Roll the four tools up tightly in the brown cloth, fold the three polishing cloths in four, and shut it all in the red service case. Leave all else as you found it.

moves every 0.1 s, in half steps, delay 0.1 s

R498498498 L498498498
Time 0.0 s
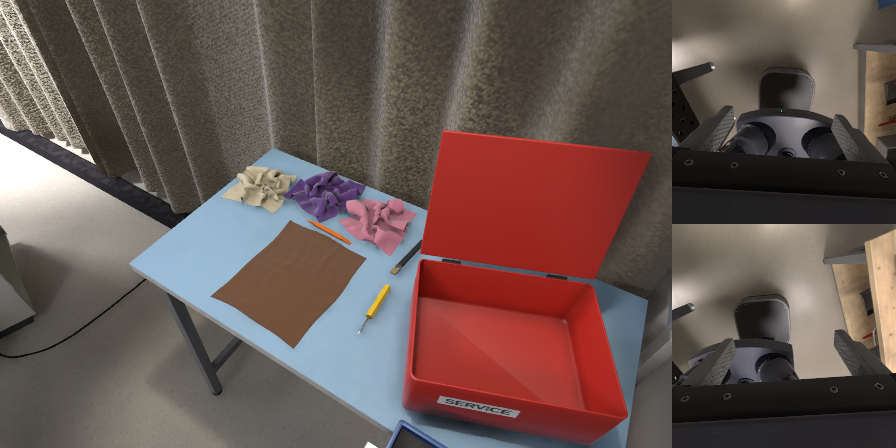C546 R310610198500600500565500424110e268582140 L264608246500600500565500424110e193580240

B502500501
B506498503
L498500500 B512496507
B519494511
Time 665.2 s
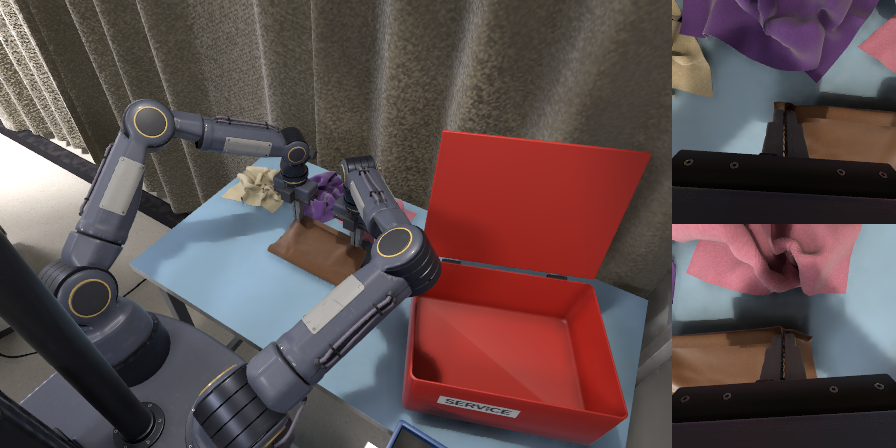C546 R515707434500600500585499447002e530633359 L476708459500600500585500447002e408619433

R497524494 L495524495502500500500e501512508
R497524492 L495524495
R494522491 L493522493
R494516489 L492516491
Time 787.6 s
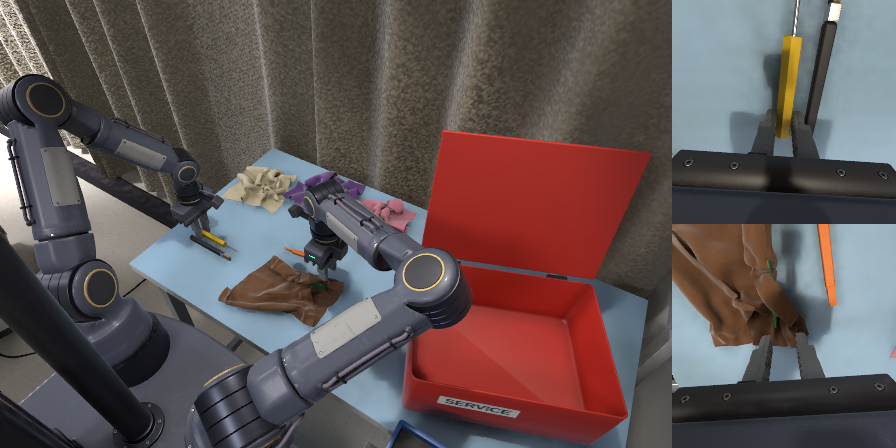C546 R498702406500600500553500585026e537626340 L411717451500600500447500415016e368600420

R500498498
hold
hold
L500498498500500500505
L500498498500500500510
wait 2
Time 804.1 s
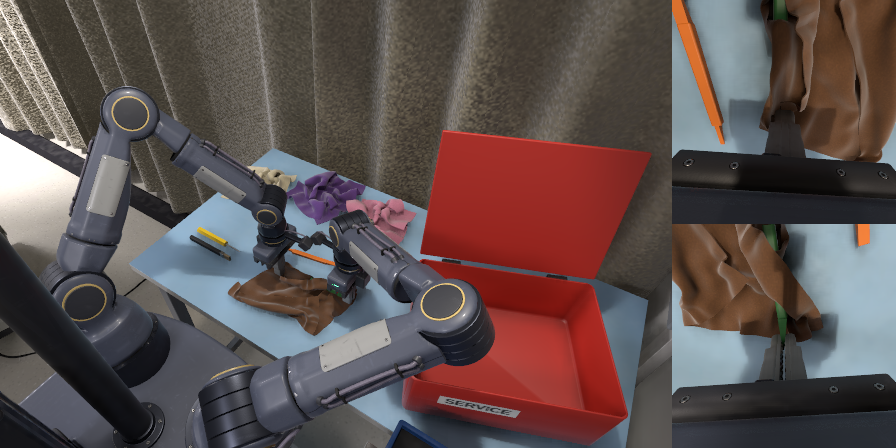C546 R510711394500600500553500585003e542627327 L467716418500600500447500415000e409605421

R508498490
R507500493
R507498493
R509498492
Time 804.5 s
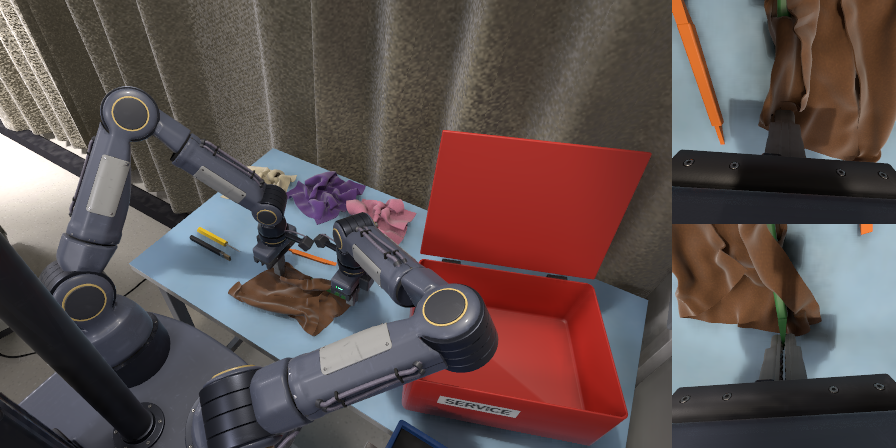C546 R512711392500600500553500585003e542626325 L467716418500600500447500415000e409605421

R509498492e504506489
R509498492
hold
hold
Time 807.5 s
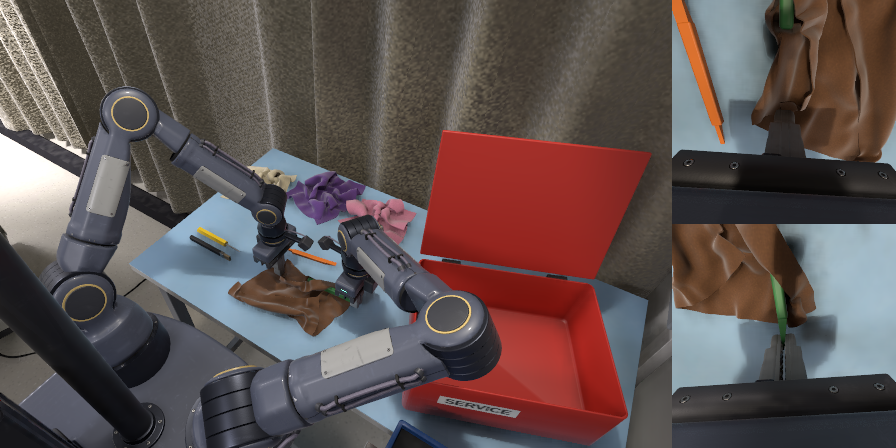C546 R514711391500600500553500585003e543627323 L466716418500600500447500415000e407605421

L481504509
L481504509
L481504509
L479506510
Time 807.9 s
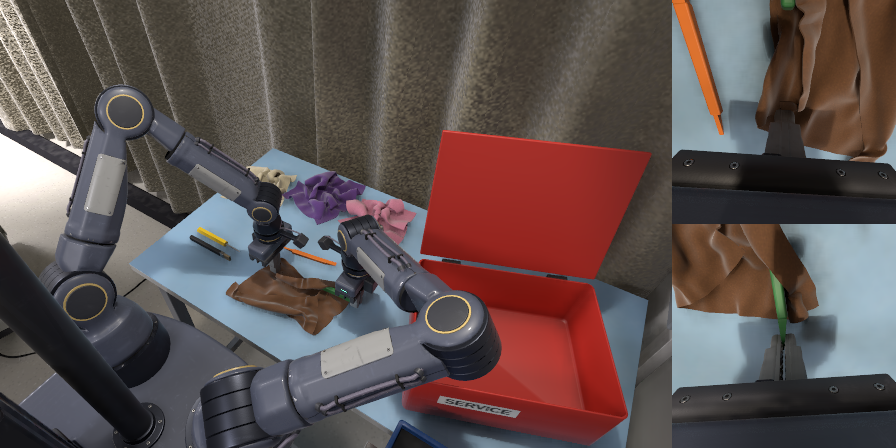C546 R514711391500600500553500585003e543627323 L463716420500600500447500415000e405605422

L479504510
L479504510
L479504510
L479504510
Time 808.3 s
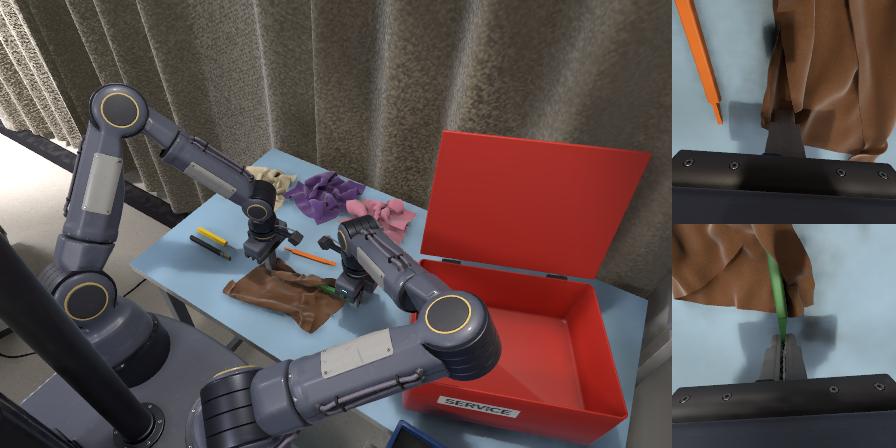C546 R514711391500600500553500585003e543627323 L460716422500600500447500415000e402604422

L479506510
L479506510
L477504510
L477504510
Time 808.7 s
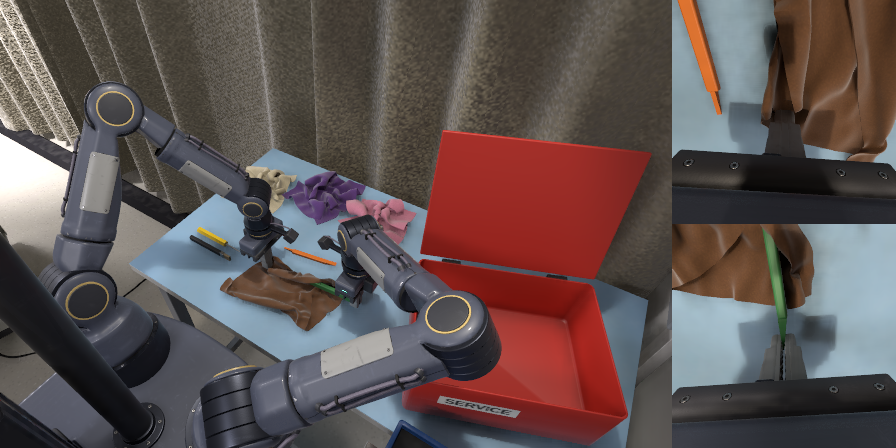C546 R514711391500600500553500585003e543627323 L458716423500600500447500415000e400604422

L477506510
L479504510
L481504509
L481506509
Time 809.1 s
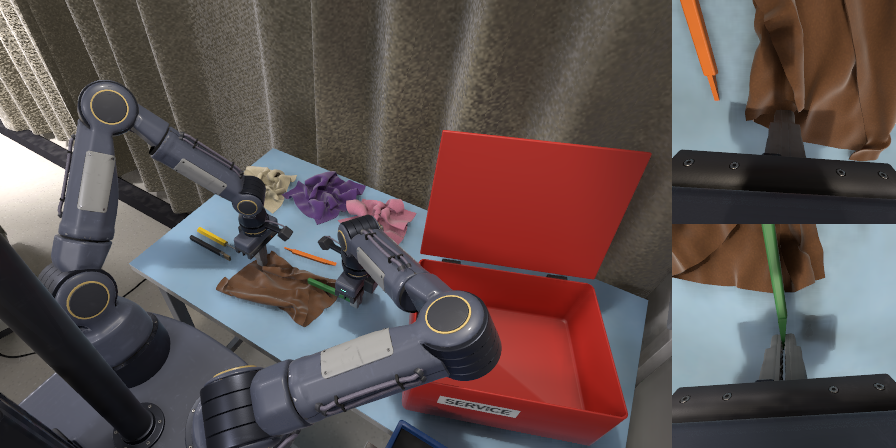C546 R514711391500600500553500585003e543627323 L454716426500600500447500415000e397603423

L483506509
L487504504
hold
hold
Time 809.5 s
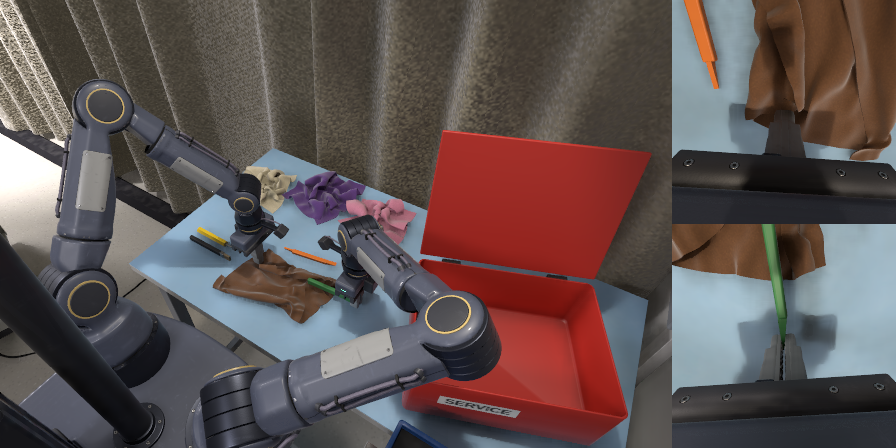C546 R514711391500600500553500585003e543627323 L452716427500600500447500415000e396603423

hold
R498494500 L496500501
R498488502 L496494501
R497478507 L496484501
R493472509 L496474499500498500506
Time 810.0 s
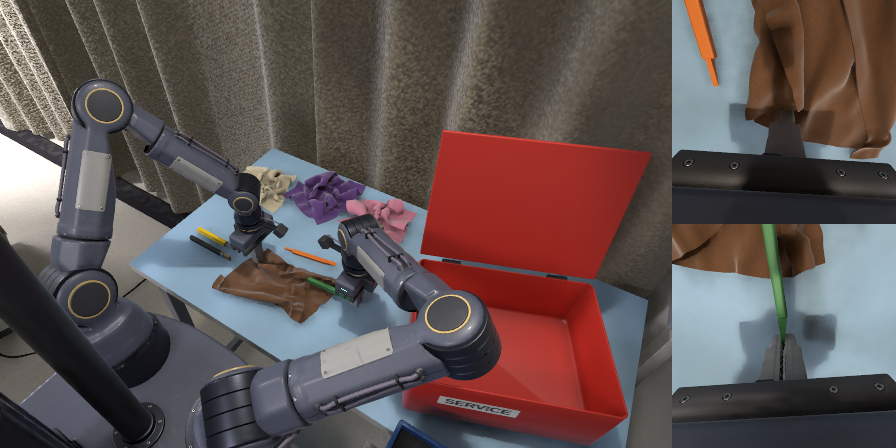C546 R514710392500600500553500585003e542626323 L452716427500600500447500415000e395602422

R492470514 L496468499500496500500
R495472519 L494468501500494500508
R499480529 L492474503500484500500
R501488538500502500500 L489478508500474500510
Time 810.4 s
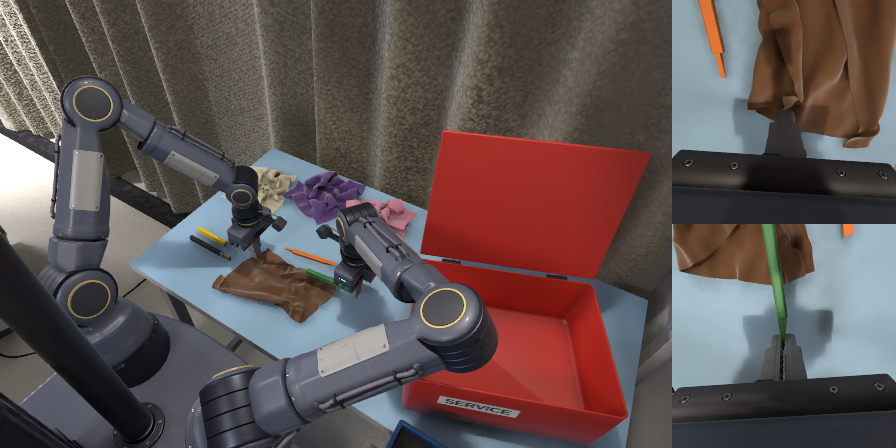C546 R513704395500600500553500585003e541624326 L451710427500600500450500413000e392599420

R500496547e500520545 L487482508500468500500
R499498551e500524549 L485482509500464500503
R501498555 L485482509500462500500
R503498552 L485482509500462500504
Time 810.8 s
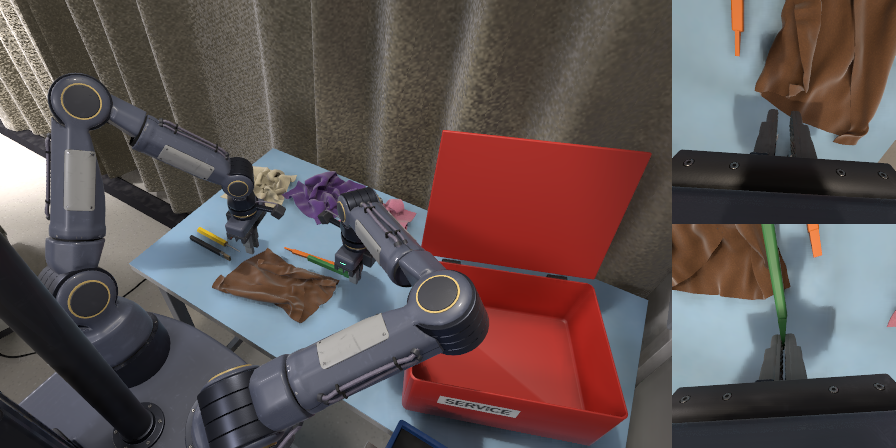C546 R514703405500600500554500584003e540628335 L449706429500600500472500404013e390596417

R501500553 L485484509500462500500
R501500553 L485484507500462500503
R501498553 L487482508500462500500
R501498555 L485482509500460500504
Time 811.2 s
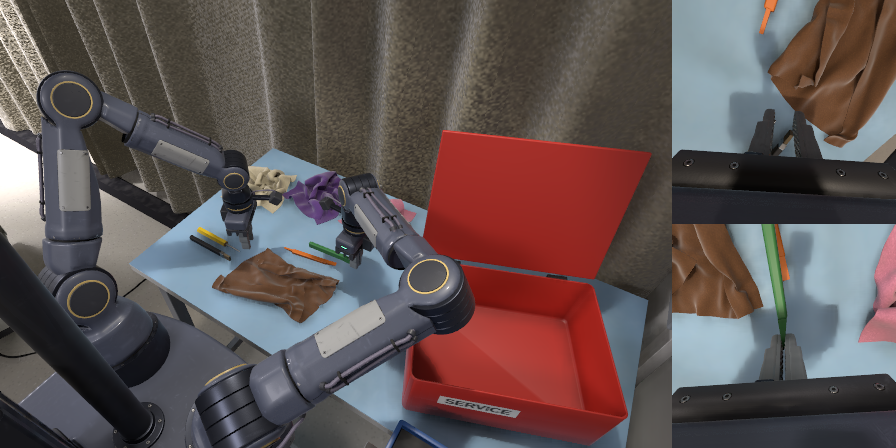C546 R514704416500600500554500584003e538631344 L446703431500600500499500400020e387594414

R501498555e486524547 L485482509502460500500
R503498552 L485484509500462500500
R503500550 L487484508500462500500
R502504544 L487486508500462500500
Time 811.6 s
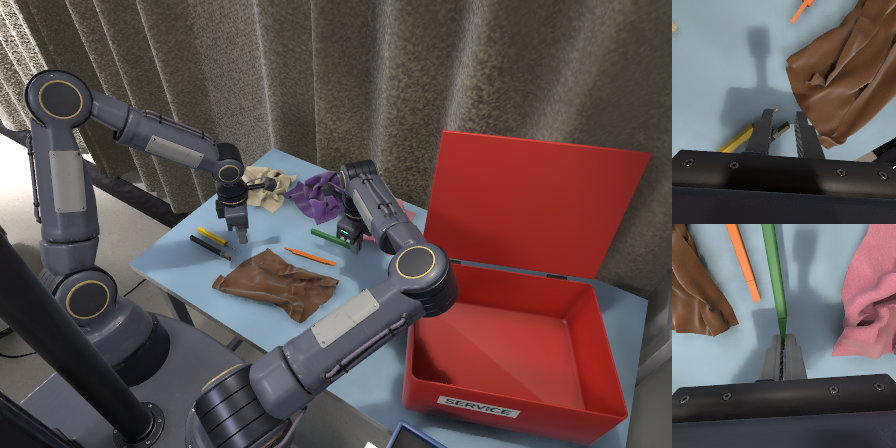C546 R515703428500600500554500584003e535635354 L443699433500600500526500404024e385592411

R502510534 L487490506500462500500
R503514526 L487492504500462500500
R503518520 L487494504500462500500
R503520518 L489494506500462500500
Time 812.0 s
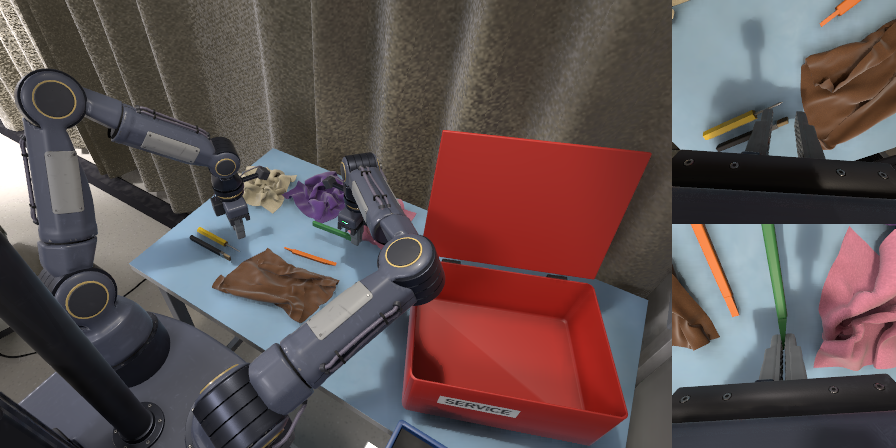C546 R516706435500600500554500584003e532638359 L441697435500600500552500414024e384591409

R502520514 L489496506500464502500
R500518510 L490496504500466502500
R501518506 L492496501500468500500
R500516502 L494498501500472500500
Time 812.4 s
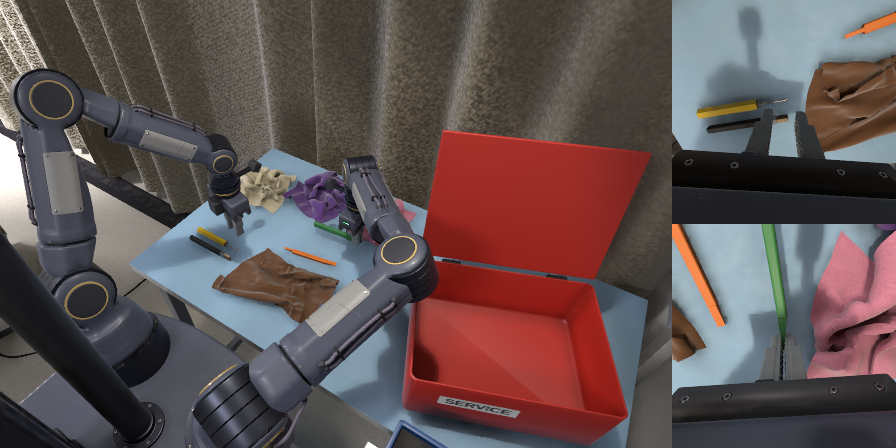C546 R516710438500600500554500584003e531641362 L439697436499600500572500431024e384590407

R500516500 L494498501502476500500
R500516498 L496498501502478500500
R500512498 L496498501500482500500
R498506498 L498500498500488500500
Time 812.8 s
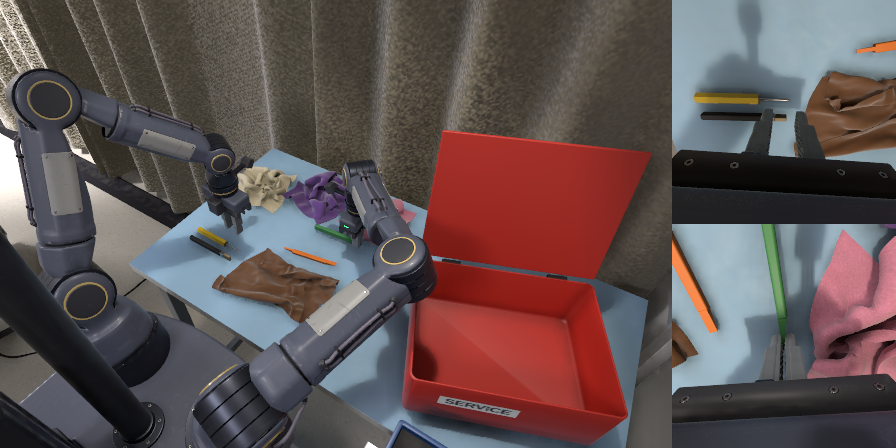C546 R516714438500600500554500584003e531642362 L438697437500600500583501444024e384589407

R498502498 L498500498
hold
hold
hold
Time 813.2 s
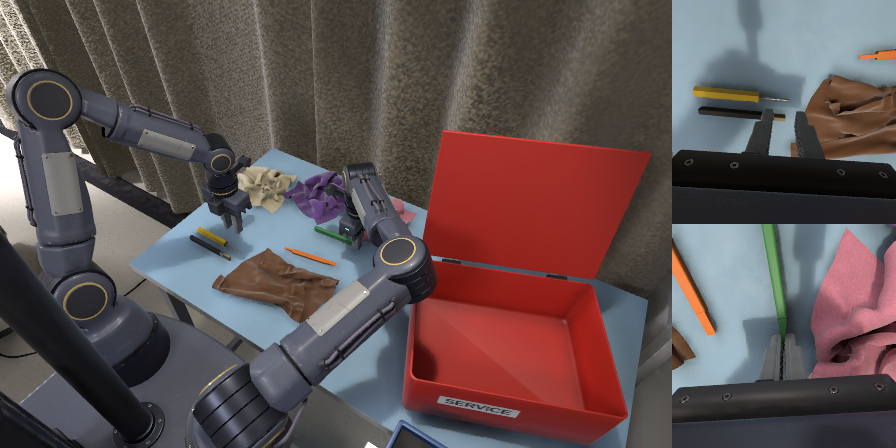C546 R516715438500600500554500584003e531643362 L438697437500600500585501447024e384589406

R500500498e502510502
R500502498500498500500
R500504498
R500504498
hold
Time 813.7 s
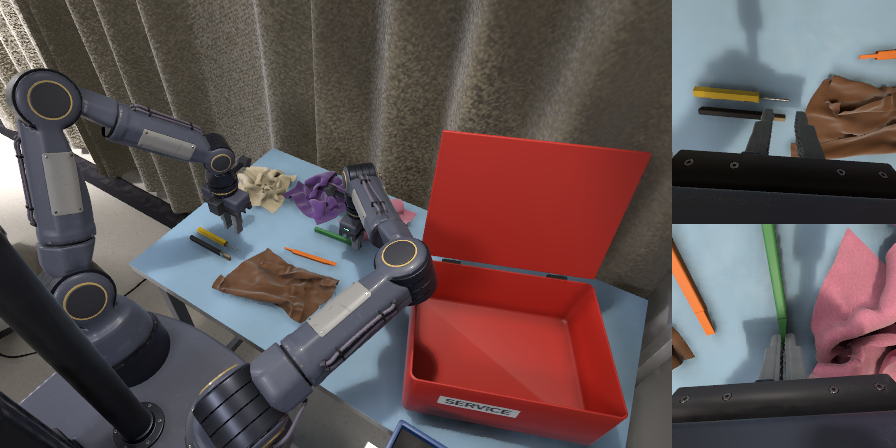C546 R516715438500600500553500585003e532644362 L438697437500600500585501447024e384589406

hold
hold
R500500498500500500523
hold
hold
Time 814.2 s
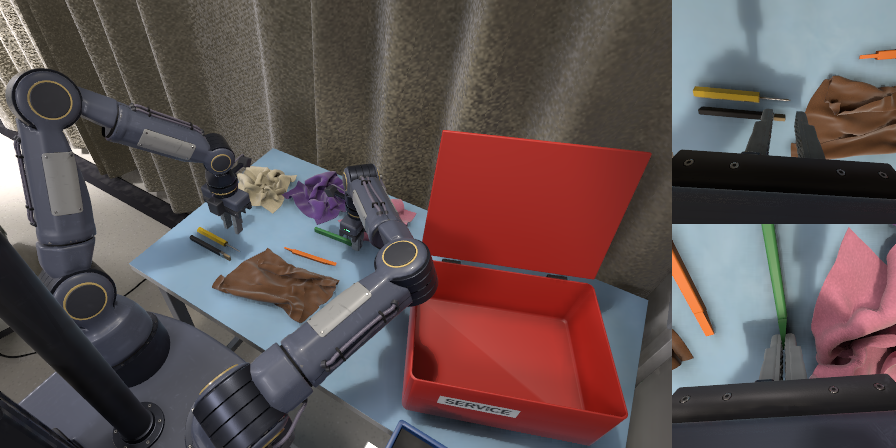C546 R516716438499600500553500585003e532644362 L438697437500600500585501447024e384589406

hold
hold
R500498498500500498500
hold
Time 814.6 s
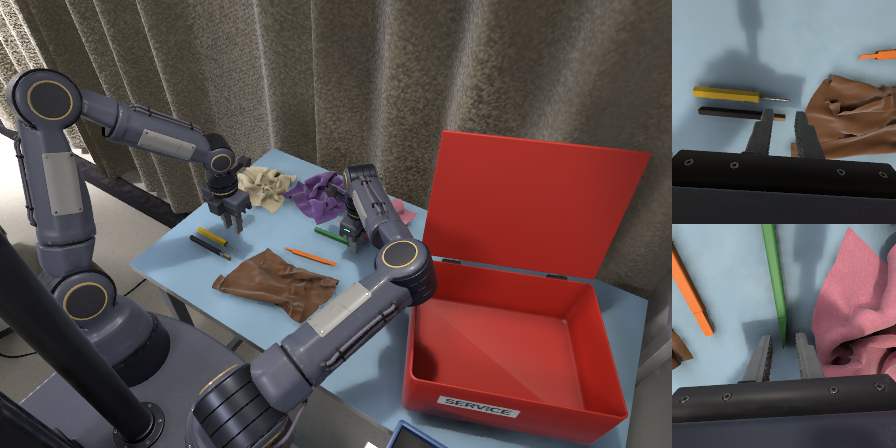C546 R517716438500600500553500585026e532644362 L438697437500600500585501447024e384589406

hold
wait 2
R498494498
R498488498
R498480498
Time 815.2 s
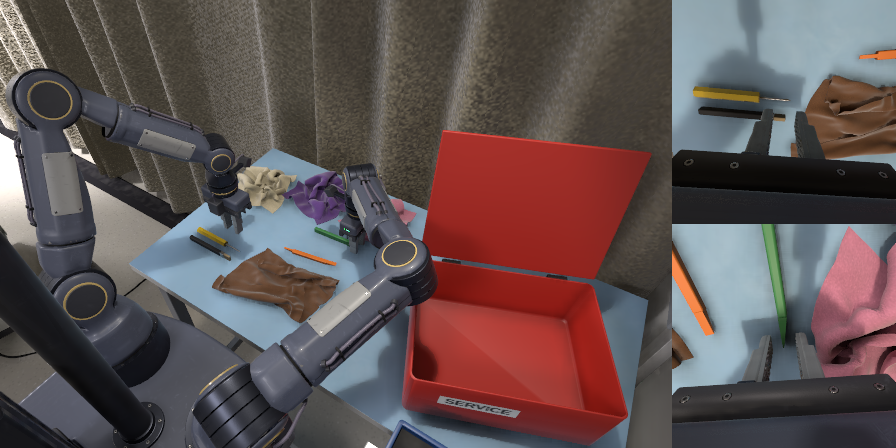C546 R516715438500600500553500585026e532643362 L438697437500600500585501447024e384589406

R495474497
R485470495500498500500
R470474491500496500500
R451482486500492500500
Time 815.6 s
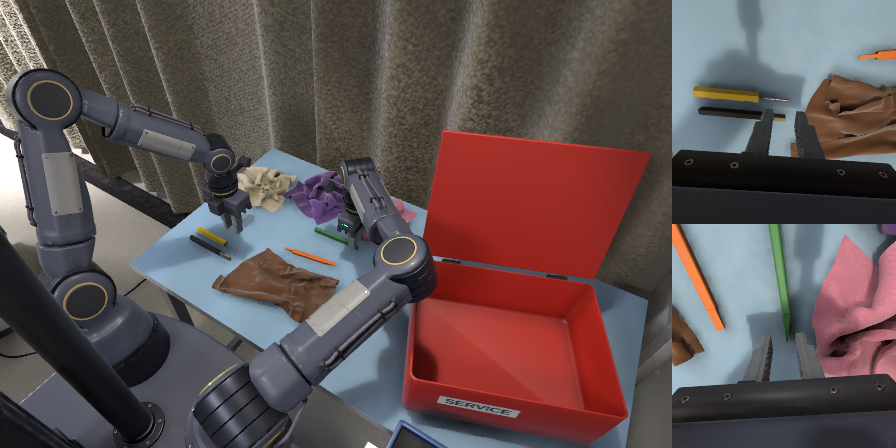C546 R514710437500600500552500585026e531641362 L438697437499600500585501447024e384589406

R436488481500490500503
R427490478500488500500e494492503
R423492477500486502500
R427496478500488502500
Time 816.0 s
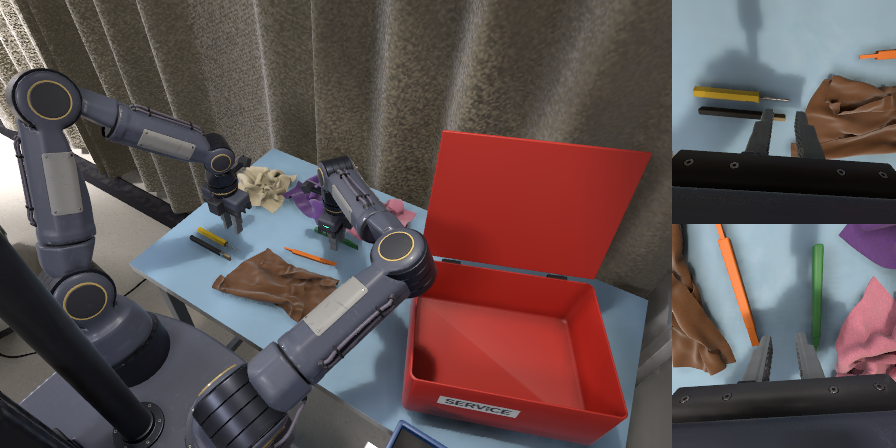C546 R499708433500600500545500590029e530637362 L438697437500600500585501447024e384589406

R431498479500490500500
R444506483500492500500
R461514488500494500500
R477520494
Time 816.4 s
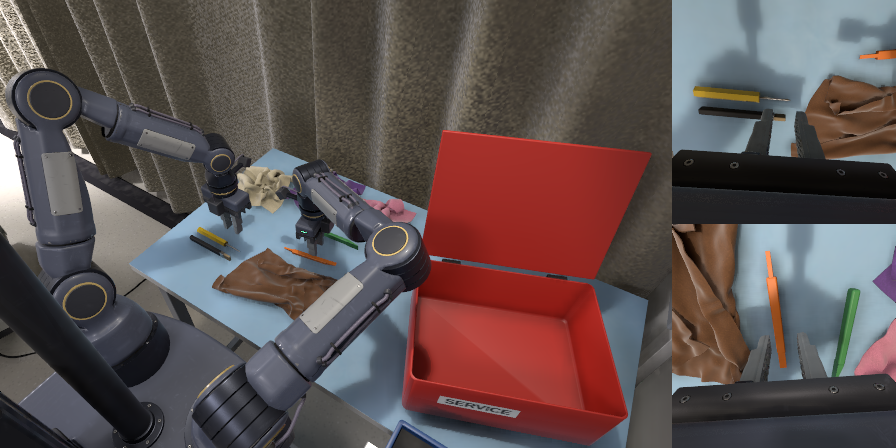C546 R488709430500600500539500592029e528636364 L438697437500600500585501447024e384589407

R485522496
R493522497
R497520496e503516504
R500516498e503516504
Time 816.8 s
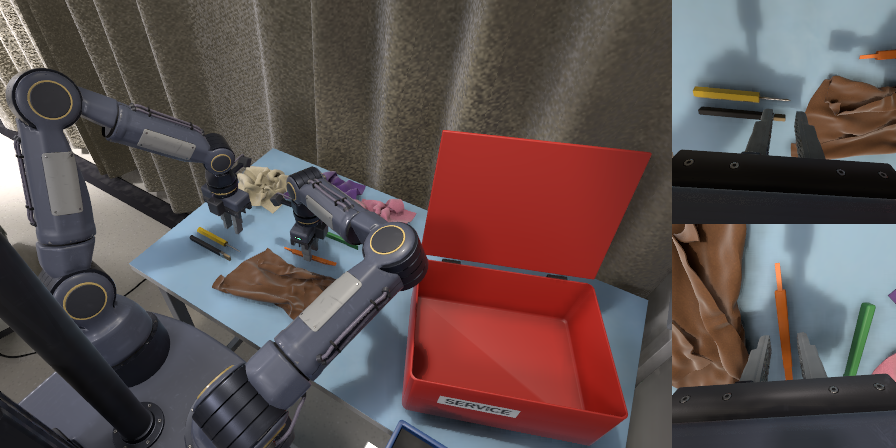C546 R486714430500600500539500592029e527638365 L438697437500600500585501447024e384589406

R500514498e503516504
R500510498e501510504
R500508498
hold
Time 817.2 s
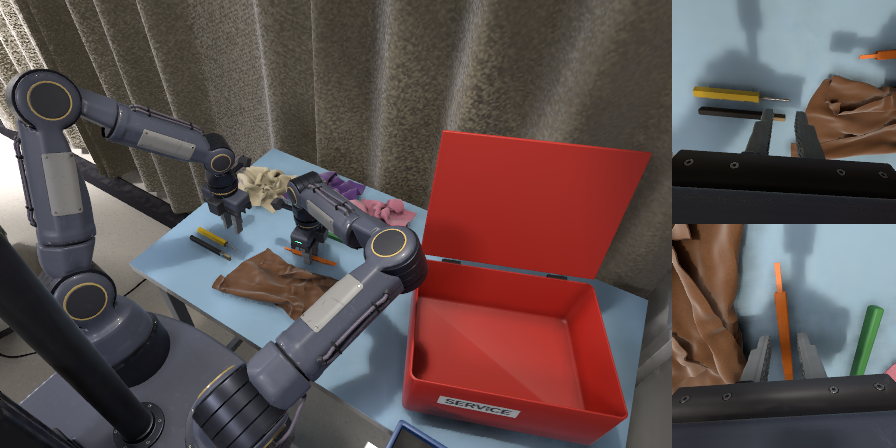C546 R486716430500600500539500592029e528640366 L438697437500600500585501447024e384589406

hold
hold
R500498498500500500495
hold
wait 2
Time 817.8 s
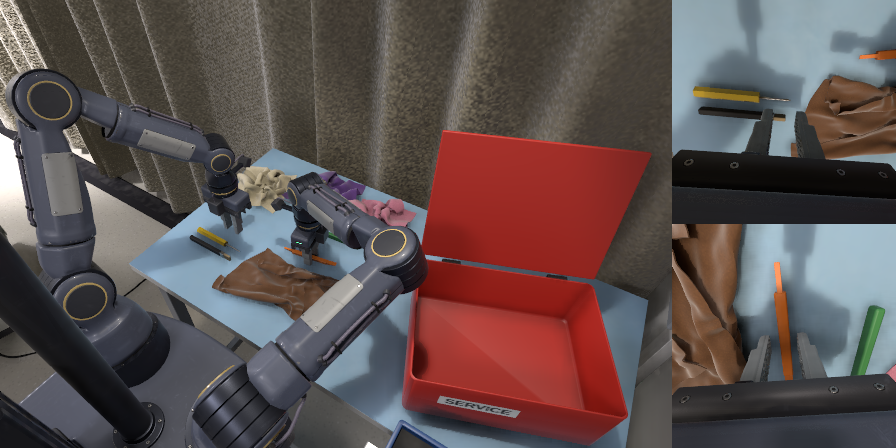C546 R486717430500600500539500592024e528640366 L438697437500600500585501447024e384589406

R500498498500500500495
hold
R500498498500500500495
hold
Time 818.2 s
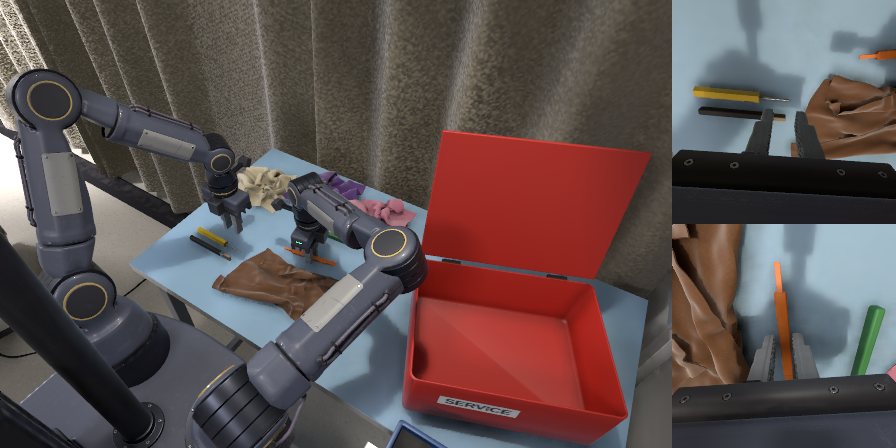C546 R486717430500600500539500592014e528640366 L438697437500600500585501447024e384589406

R500498498500500500496
hold
R498498500500500500497
hold
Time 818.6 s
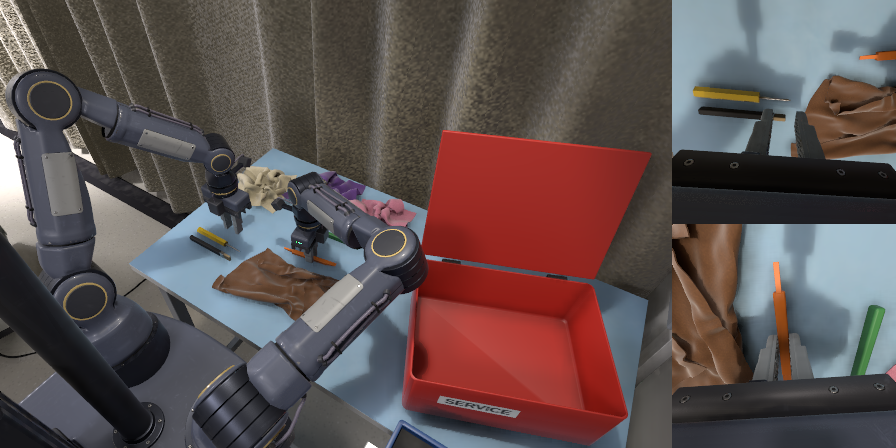C546 R486716430500600500539500592011e528640366 L438697437500600500585501447024e384589406

R500500498500500500497
hold
hold
hold
R500496498
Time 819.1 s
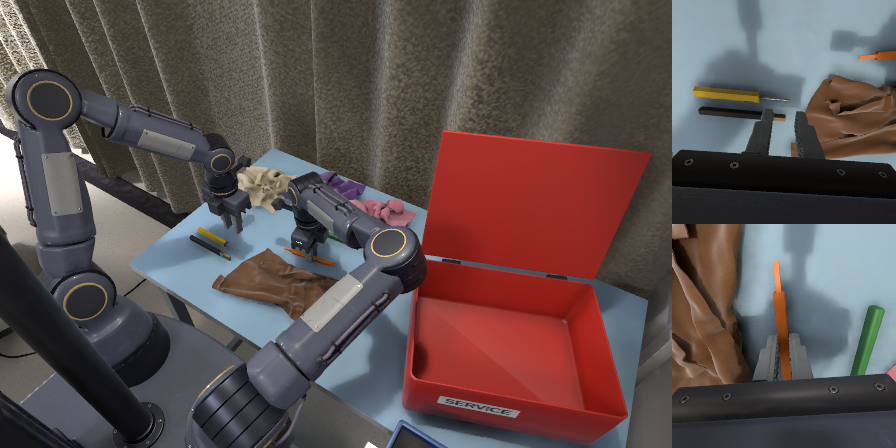C546 R486717430500600500539500592011e528640366 L438697437500600500585501447024e384589406

R500490500
R502482502
R505478503
R509478507
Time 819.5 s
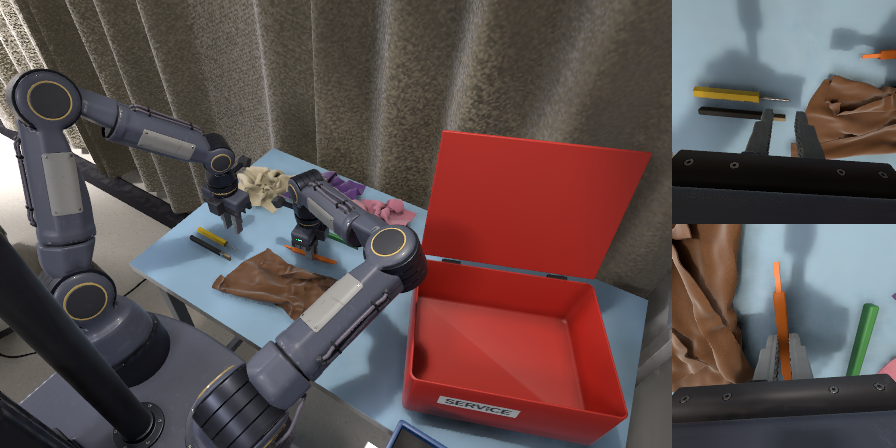C546 R487714430500600500539500592011e527639365 L438697437500600500585501447024e384589406

R518480511500502500500
R530486519500506500500
R537492526502510500500
R542498529502512498500
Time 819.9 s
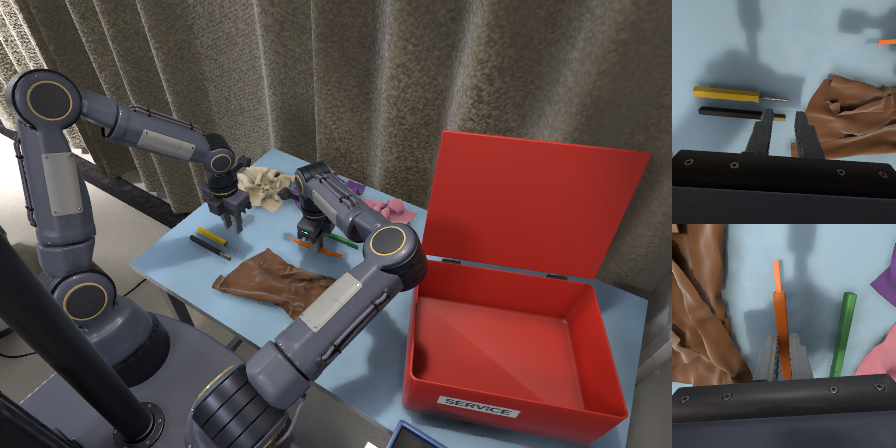C546 R492711434500600500542500591011e527638365 L438697437500600500585501447024e384589406

R540500530500512498500
R532504523500508500500e498520511
R523508516500506500500
R514512508
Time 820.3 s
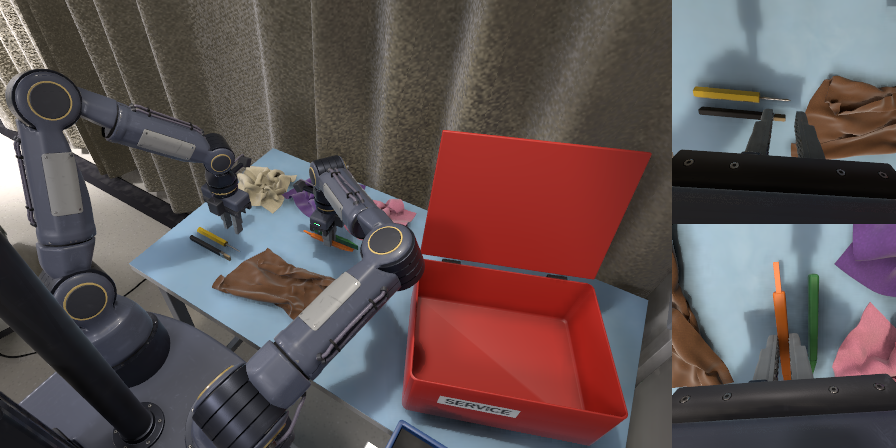C546 R499712439500600500548500588011e526640367 L438697437500600500585501447024e384589406

R505514503
R500516500
R500516500
R502512500
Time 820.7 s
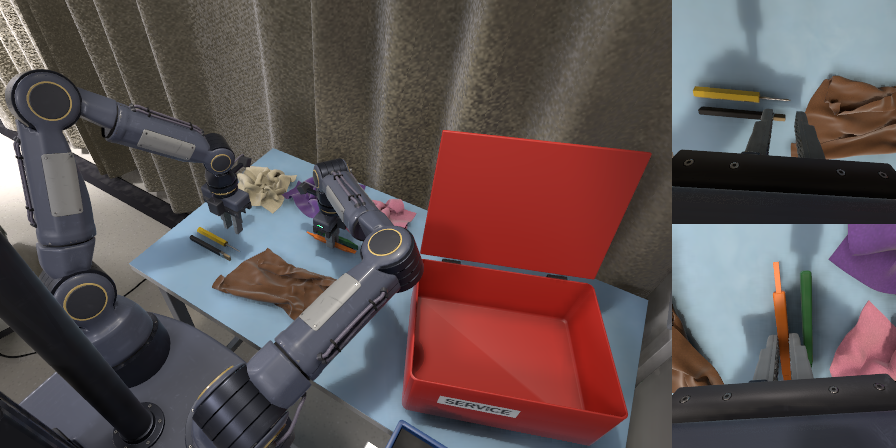C546 R500715440500600500549500587011e526643368 L438697437500600500585501447024e384590406

R502506498
R500502498
hold
hold
R500498498500500500508
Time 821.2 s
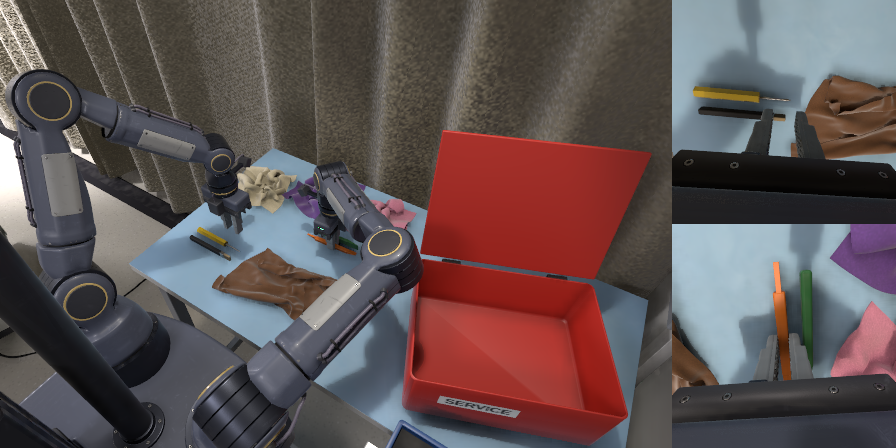C546 R500717440500600500549500587011e527643368 L438697437500600500585501447024e384590406

hold
hold
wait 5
R498496498
R498490498500500500503 L502498498
